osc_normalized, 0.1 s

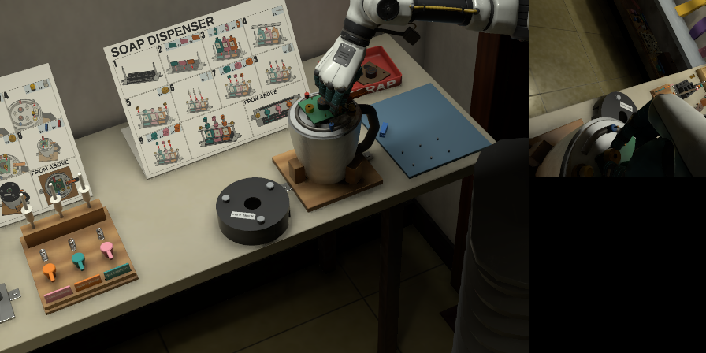R 411 -348 1003, 15 -7 -99, 36 93 -1, 3, tips 14 34 124, 16 61 125, 6 44 64, -10 42 57, -22 41 52. Base. Camera 202 1001 2150, 19 -69 -70, -98 -20 -7

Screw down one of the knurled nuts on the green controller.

[0.000, 0.003, -0.001, 0.011, -0.005, -0.262, 1.00, 0.000, 0.000, 0.000, 0.000, 0.000, 0.000, 0.000, 0.000, 0.000, 0.000, 0.000, 0.000, 0.000, 0.000, 0.000, 0.000, 0.000, 0.000]
